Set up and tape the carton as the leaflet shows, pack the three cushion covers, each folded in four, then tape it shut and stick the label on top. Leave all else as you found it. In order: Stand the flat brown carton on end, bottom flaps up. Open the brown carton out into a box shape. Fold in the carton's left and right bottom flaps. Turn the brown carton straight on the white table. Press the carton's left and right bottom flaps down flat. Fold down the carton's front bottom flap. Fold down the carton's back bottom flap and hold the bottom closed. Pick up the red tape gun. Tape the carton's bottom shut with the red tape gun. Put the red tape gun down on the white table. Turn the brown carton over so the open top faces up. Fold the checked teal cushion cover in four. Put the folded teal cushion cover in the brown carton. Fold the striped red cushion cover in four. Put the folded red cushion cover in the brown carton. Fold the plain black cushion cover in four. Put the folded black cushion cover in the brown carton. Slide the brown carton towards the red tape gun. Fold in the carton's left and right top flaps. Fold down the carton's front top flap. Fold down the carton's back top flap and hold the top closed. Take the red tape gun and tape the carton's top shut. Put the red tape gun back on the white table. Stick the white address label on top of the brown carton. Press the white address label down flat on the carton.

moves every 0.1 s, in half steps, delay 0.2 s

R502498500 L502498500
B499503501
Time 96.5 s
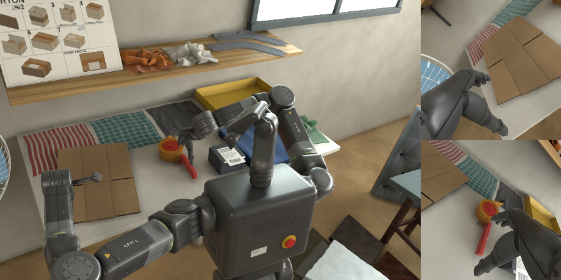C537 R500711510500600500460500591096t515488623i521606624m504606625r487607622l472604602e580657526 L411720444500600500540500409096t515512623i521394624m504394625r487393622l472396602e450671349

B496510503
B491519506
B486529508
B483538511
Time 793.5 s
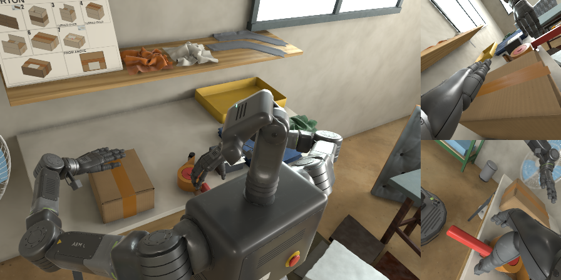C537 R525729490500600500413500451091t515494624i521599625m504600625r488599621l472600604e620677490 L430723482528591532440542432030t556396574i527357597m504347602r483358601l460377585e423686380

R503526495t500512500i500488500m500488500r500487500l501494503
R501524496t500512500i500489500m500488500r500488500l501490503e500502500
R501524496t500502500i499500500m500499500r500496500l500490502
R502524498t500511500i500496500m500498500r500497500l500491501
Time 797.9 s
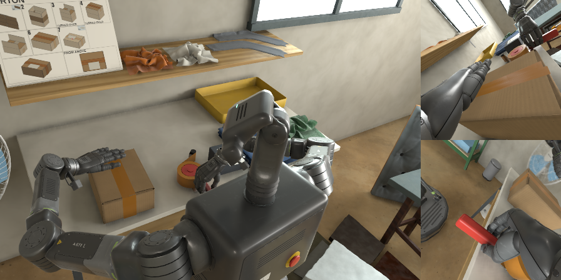C537 R522744495500600500416500446016t518528624i522559625m505558626r487557621l473556608e613683491 L430723482528591532440542432030t556396574i527357597m504347602r483358601l460377585e423686380

R473498543500494500500
R474498545
R474498545t499538483r501497499
R472498548
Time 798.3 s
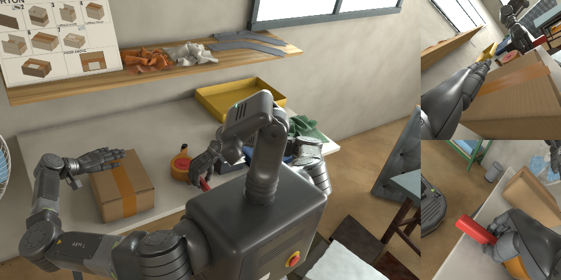C537 R516744504500600499418500442016t517528624i522559625m505558626r487558621l474557609e606685492 L430723482528591532440542432030t556396574i527357597m504347602r483358601l460377585e423686380

R472498546e451496511
R474498545
R474498545
R474498545
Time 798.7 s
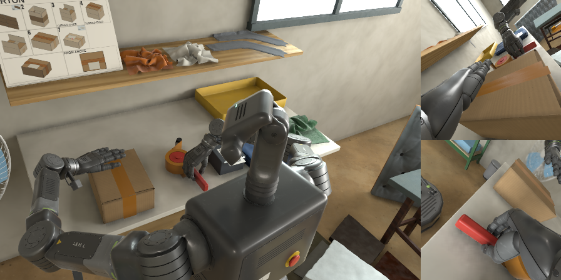C537 R510744516500600499418500442016t517528624i522559625m505558626r488558621l474557609e594685495 L430723482528591532440542432030t556396574i527357597m504347602r483358601l460377585e423686379

R472498548
R474498545502498500500
R478498536
R484498523
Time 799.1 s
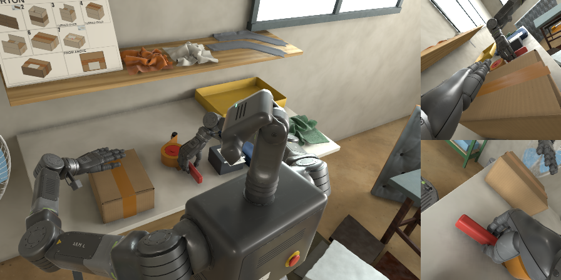C537 R504744526500600500419500442016t517528624i522559625m505558626r488558621l473557609e581685496 L430723482528591532440542432030t556396574i527357597m504347602r483358601l460377585e423686379

R492498512t498537483l502500500
hold
R502498500
hold
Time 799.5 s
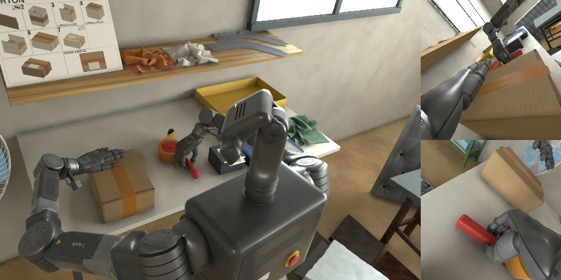C537 R502744529500600500419500442016t517528624i522559625m505558626r488558621l474557609e576684496 L430723482528591532440542432030t556396574i527357597m504347602r483358601l460377585e423686379

Rl499500500
hold
R502498498
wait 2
Rt498520494i498489496m500494497r500498499
Rt501500500i500499500m500499500r500499500
Rt500499500i500501500m500501500r500501500l500501500
Rt500499500i501502500m500502500r500502500l500502500
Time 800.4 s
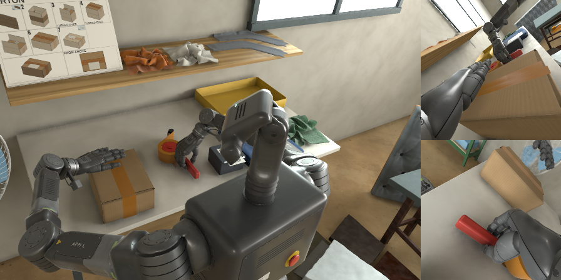C537 R502744529500600500419500442017t516527624i522559625m505559626r488558621l474558609e576684496 L430723482528591532440542432030t556396574i527357597m504347602r483358601l460377585e423686379

Rt500499500i500502500m500502500r500503500l500503500
Rt500498500i500503500m500503500r500503500l500504500
R502498498t499494500i500508500m500510500r500510500l500512500
Rt499493500i499511500m500512500r500510500l499513500
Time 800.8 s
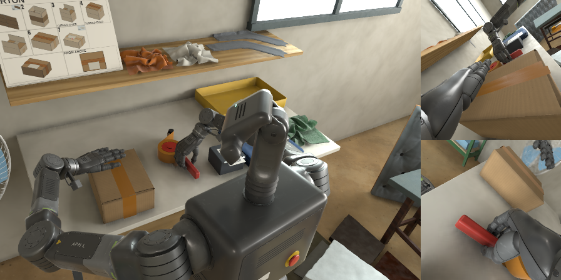C537 R502744529500600500419500442022t517525625i522562625m505561626r488561621l474560609e576684496 L430723482528591532440542432030t556396574i527357597m504347602r483358601l460377585e423686379

Rt499496500i499509500r500510500l499510500
Rt499499500m499504499l499506500
Rt499501500l499503500
hold
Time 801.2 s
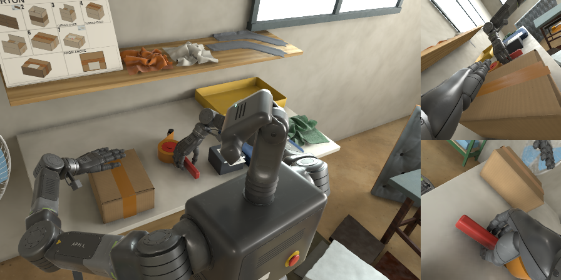C537 R502744529500600500419500442039t516519624i521573625m505573626r488573621l473575609e576684496 L430723482528591532440542432030t556396574i527357597m504347602r483358601l460377585e423686379

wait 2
R502482498
R502468498
R502462500
R502462500
